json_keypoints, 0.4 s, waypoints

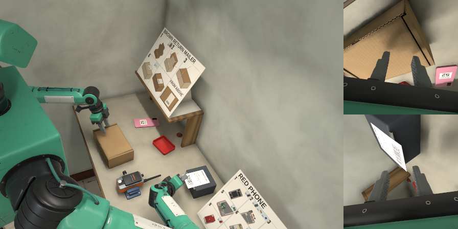R 612 -170 102, 86 20 -47, -51 18 -84, 42. L 484 297 111, 20 -21 -96, 75 66 1, 40. Camera 46 -576 1106, 54 52 -67, 77 -63 13
{"right": {"points": [508.8, -194.0, 158.6, 627.6, -175.4, 128.4, 596.1, -164.1, 75.8]}, "left": {"points": [459.6, 323.0, 226.0, 506.4, 316.9, 111.8, 461.3, 277.6, 111.0]}}

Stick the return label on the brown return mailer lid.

{"right": {"points": [533.6, -201.6, 138.1, 654.4, -184.4, 116.4, 627.1, -174.6, 61.3]}, "left": {"points": [506.5, 353.6, 249.9, 548.6, 335.7, 135.5, 500.4, 308.7, 135.4]}}
